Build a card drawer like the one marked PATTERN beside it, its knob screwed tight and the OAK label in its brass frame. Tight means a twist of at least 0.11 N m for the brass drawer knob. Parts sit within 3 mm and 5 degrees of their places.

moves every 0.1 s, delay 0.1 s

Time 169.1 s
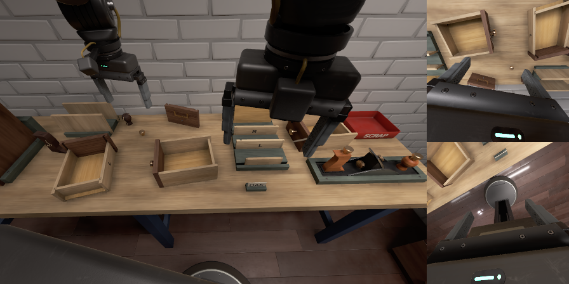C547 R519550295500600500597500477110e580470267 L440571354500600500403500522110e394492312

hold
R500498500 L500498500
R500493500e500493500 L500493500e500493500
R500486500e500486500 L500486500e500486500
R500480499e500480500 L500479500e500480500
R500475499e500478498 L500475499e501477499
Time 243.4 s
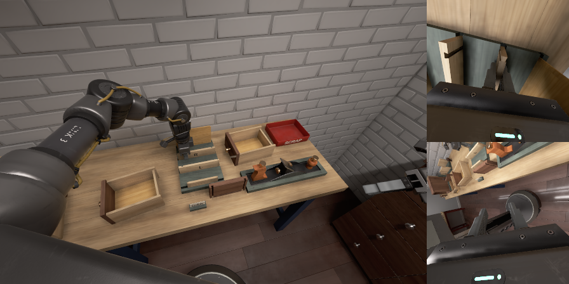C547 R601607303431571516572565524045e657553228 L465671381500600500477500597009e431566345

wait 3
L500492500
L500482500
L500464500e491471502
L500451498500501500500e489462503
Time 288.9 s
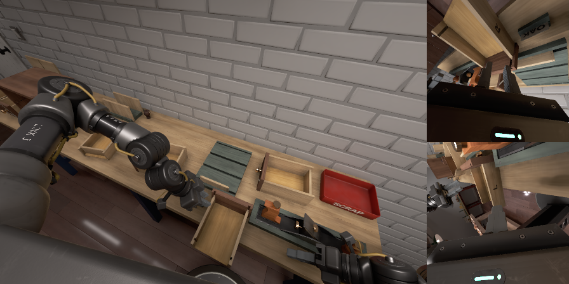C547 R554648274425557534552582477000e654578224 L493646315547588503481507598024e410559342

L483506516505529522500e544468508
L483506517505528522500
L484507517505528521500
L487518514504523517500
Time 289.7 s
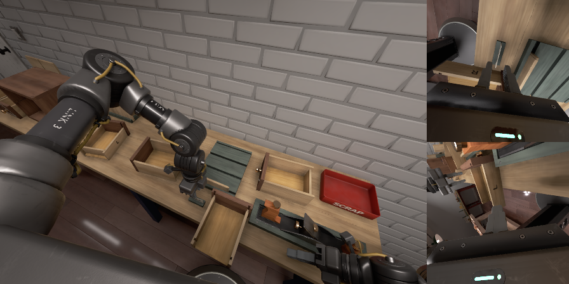C547 R553648274425557534552582477000e654578224 L482658327500600499543500590024e437551346

L500506499
hold
hold
hold
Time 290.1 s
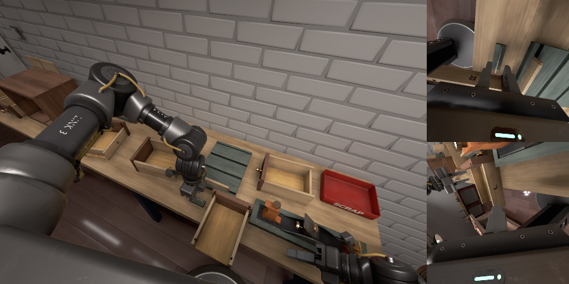C547 R554648274425557534552582477000e654578224 L482662327500600500543500590024e437556346

L498509501500501500500
L497518502
L497521502
L499516501
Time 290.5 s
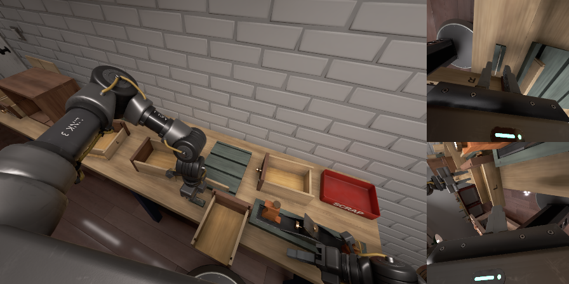C547 R554648274425557534552582477000e654578224 L482665327500600500544500590024e437559346

L500509500
hold
hold
L500500500
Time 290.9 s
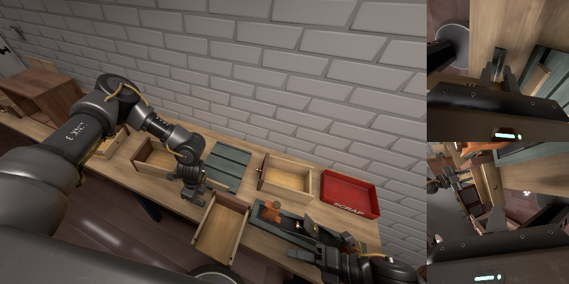C547 R554648274425557534552582477000e654578224 L481670327500600500544500590024e436562346

hold
L500500500500500500475
hold
hold
hold
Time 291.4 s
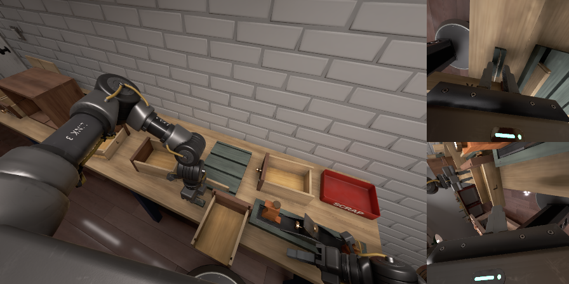C547 R554648274425557534552582477000e654578224 L481670327500600500544500590014e437562345

hold
hold
hold
hold
L500493500
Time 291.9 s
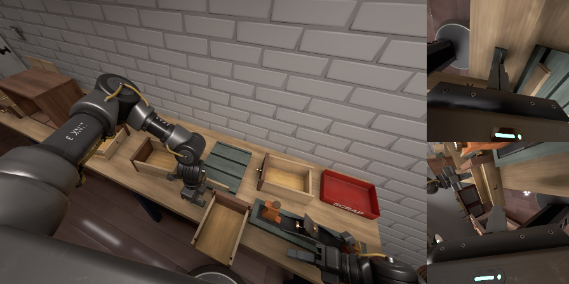C547 R554648274425557534552582477000e654578224 L481670327500600500544500590000e437562346

L500483500
L500466500
Re500500501 L500454500500501501500e499460501
L502445500500506501500e500450500
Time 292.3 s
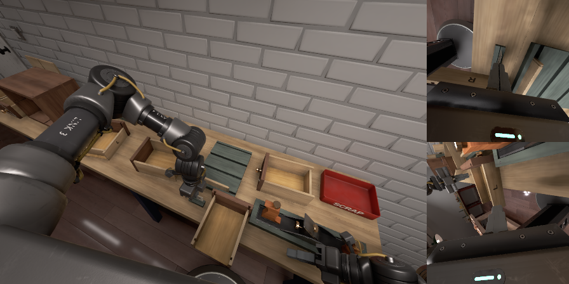C547 R554648274425557534552582477000e654578224 L481661327500600500544500590000e436557346

L505446499500513501500
L512462498500527501500
L517482498499540501500
L520493498499547502500e525489498
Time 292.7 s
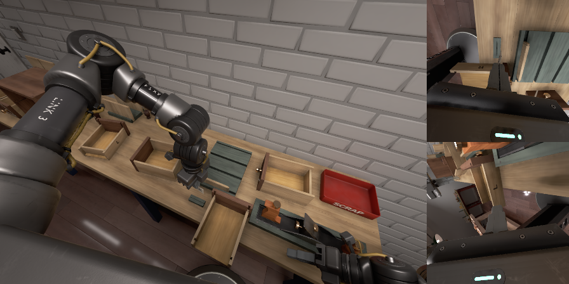C547 R554648274425557534552582477000e654577224 L483643327499600501559500580000e437540346

L520494498499548502500e526489497
L520495498499549501500e528490495
L520496498499548501500
L520497498499548501500
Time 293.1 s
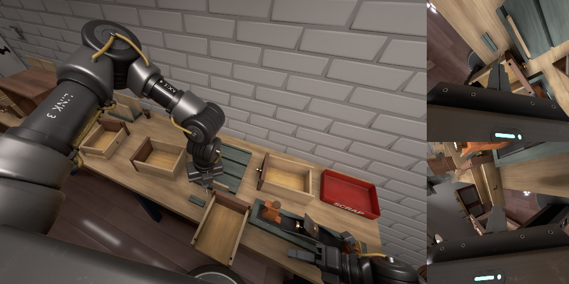C547 R553648274425557534552582477000e654577224 L492640326497600500598503518000e447535344

L520498497498548501500
L520499498498549501500
L520500498498549501500e527493492
L520500498498548501500
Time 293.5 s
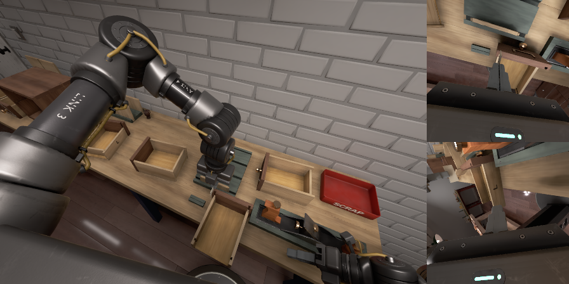C547 R554648274425557534552582477000e654577224 L501640325495600500588504452000e457533342

L520500497498548502500
L520501497498548502500
L520502498497549501500
L519503499496549501500e524495489
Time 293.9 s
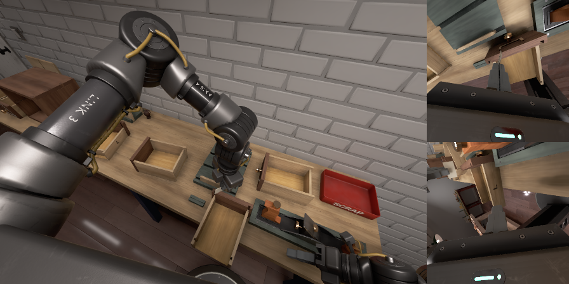C547 R554648274425557534552582477000e654577224 L509640324493600501539504408000e468531338

L519504499496548502500e523500490
L519508498497547502500e518512495
L518513497497543501500e513522499
L511517498498528501500e511522499
